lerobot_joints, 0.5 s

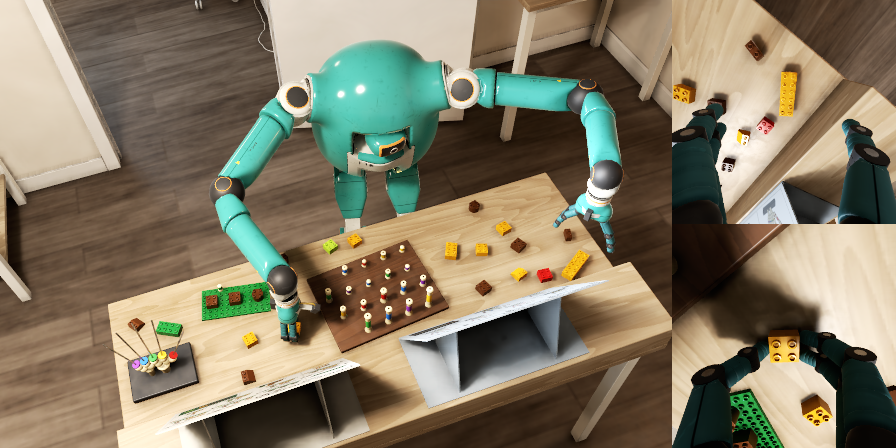R joints 88 60 -64 73 84 -84 43, 603 -292 779, 0 0 -100, 98 -19 -1, 31, tips 0 -24 144, 12 24 146, -12 24 146. L joints 62 93 -30 89 -86 95 60, 483 498 908, 0 1 -100, 70 71 1, 126, tips 0 75 145, 12 -74 147, -12 -74 147. Torso joints 400. Base. Camera 1487 -147 2362, -61 0 -79, 8 100 -6
{"right_j1.pos": 88.1, "right_j2.pos": 59.9, "right_j3.pos": -63.9, "right_j4.pos": 73.2, "right_j5.pos": 83.5, "right_j6.pos": -84.0, "right_j7.pos": 43.2, "right_grip.pos": 24, "right_thumb_x.pos": 0.0, "right_thumb_y.pos": -24.0, "right_thumb_z.pos": 144.4, "right_index_x.pos": 11.5, "right_index_y.pos": 24.2, "right_index_z.pos": 145.7, "right_middle_x.pos": -11.5, "right_middle_y.pos": 23.5, "right_middle_z.pos": 145.8, "left_j1.pos": 61.7, "left_j2.pos": 93.4, "left_j3.pos": -30.3, "left_j4.pos": 88.5, "left_j5.pos": -86.0, "left_j6.pos": 94.5, "left_j7.pos": 59.8, "left_grip.pos": 100, "left_thumb_x.pos": 0.0, "left_thumb_y.pos": 75.1, "left_thumb_z.pos": 145.4, "left_index_x.pos": 11.5, "left_index_y.pos": -74.1, "left_index_z.pos": 146.5, "left_middle_x.pos": -11.5, "left_middle_y.pos": -74.1, "left_middle_z.pos": 146.5, "t1.pos": 400.2, "forward.pos": 0.0, "left.pos": 0.0, "turn_left.pos": 0.0}

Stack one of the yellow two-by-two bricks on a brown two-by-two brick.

{"right_j1.pos": 88.1, "right_j2.pos": 59.9, "right_j3.pos": -63.9, "right_j4.pos": 73.2, "right_j5.pos": 83.5, "right_j6.pos": -84.0, "right_j7.pos": 43.3, "right_grip.pos": 9, "right_thumb_x.pos": 0.0, "right_thumb_y.pos": 5.8, "right_thumb_z.pos": 130.6, "right_index_x.pos": 11.5, "right_index_y.pos": 0.5, "right_index_z.pos": 136.9, "right_middle_x.pos": -11.5, "right_middle_y.pos": -1.0, "right_middle_z.pos": 136.9, "left_j1.pos": 61.7, "left_j2.pos": 93.4, "left_j3.pos": -30.3, "left_j4.pos": 88.5, "left_j5.pos": -86.0, "left_j6.pos": 94.5, "left_j7.pos": 59.8, "left_grip.pos": 100, "left_thumb_x.pos": 0.0, "left_thumb_y.pos": 75.1, "left_thumb_z.pos": 145.4, "left_index_x.pos": 11.5, "left_index_y.pos": -74.1, "left_index_z.pos": 146.5, "left_middle_x.pos": -11.5, "left_middle_y.pos": -74.1, "left_middle_z.pos": 146.5, "t1.pos": 400.2, "forward.pos": 0.0, "left.pos": -0.1, "turn_left.pos": 0.0}
